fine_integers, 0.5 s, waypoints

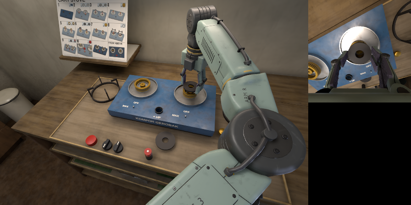R 830 126 139, 0 0 -100, -5 -100 0, 63. Base. Camera 390 -68 554, 49 46 -74, 62 -78 -8
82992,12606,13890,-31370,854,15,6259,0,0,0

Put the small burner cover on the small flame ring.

82955,12711,12828,-31366,864,5,5257,-4,8,0
